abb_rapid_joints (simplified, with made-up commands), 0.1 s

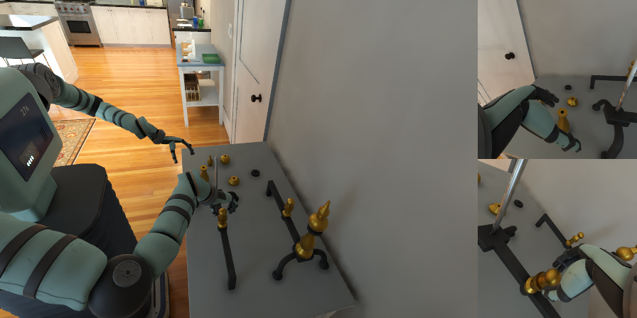R joints 58 39 -71 95 53 -79 94, 519 -101 933, 0 -1 -100, 100 7 0, 38, tips 12 14 104, 18 64 106, 3 65 105. L joints 9 53 -35 124 24 -63 123, 424 204 951, 32 -56 -77, -87 -50 0, 73, tips 13 3 105, 18 -82 106, 3 -82 106. Torso joints 358. Base. Camera 401 -538 1552, 27 72 -64, 95 -30 6
T_ROB_R: MoveAbsJ [58.0,39.0,-70.8,94.5,53.3,-79.0,94.0], v10, fine, tool0;
T_ROB_R: g_MoveTo 37.5;
T_ROB_R: Set_thumb [12.0,14.4,104.2];
T_ROB_R: Set_index [18.1,64.4,105.6];
T_ROB_R: Set_middle [3.3,64.7,105.2];
T_ROB_L: MoveAbsJ [8.7,52.9,-35.3,124.4,24.2,-63.2,123.3], v10, fine, tool0;
T_ROB_L: g_MoveTo 72.6;
T_ROB_L: Set_thumb [12.8,3.5,104.9];
T_ROB_L: Set_index [17.8,-81.6,105.6];
T_ROB_L: Set_middle [3.3,-81.9,105.6];
Set_torso [358.3];
Set_base [0.0,0.0,0.0];

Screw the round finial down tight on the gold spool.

T_ROB_R: MoveAbsJ [60.2,44.6,-74.0,92.5,60.5,-54.3,57.4], v300, fine, tool0;
T_ROB_R: g_MoveTo 38.0;
T_ROB_R: Set_thumb [11.6,14.3,104.2];
T_ROB_R: Set_index [18.1,64.5,105.5];
T_ROB_R: Set_middle [3.3,64.6,105.1];
T_ROB_L: g_MoveTo 72.4;
T_ROB_L: Set_thumb [12.8,3.8,105.0];
T_ROB_L: Set_index [17.7,-81.5,105.6];
T_ROB_L: Set_middle [3.4,-82.1,105.6];
